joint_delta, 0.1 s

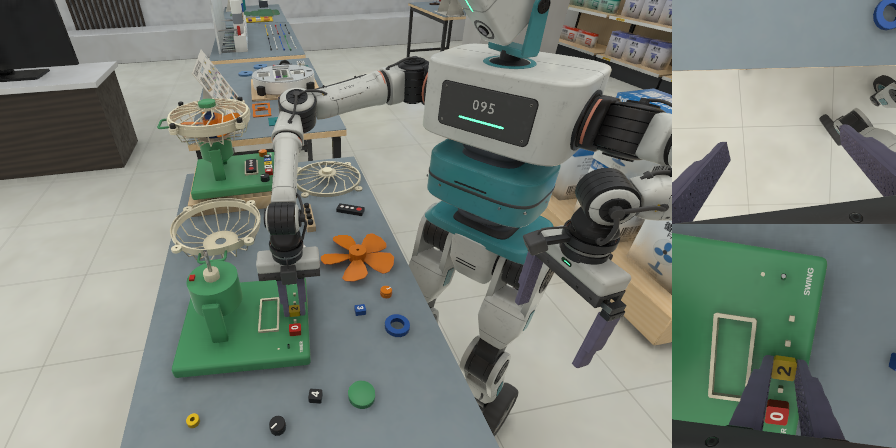R joints 85 27 -110 72 -87 68 -5, 542 -179 51, 0 0 -100, -77 64 0, 25. L joints 110 69 -109 128 95 -86 29, 350 285 208, 0 0 -100, -46 -89 0, 128. Torso joints 387. Base. Camera 916 352 756, -57 -58 -59, -70 71 -2

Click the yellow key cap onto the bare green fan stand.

R502502501502500502500515 L499500500501499500501500 B500500500
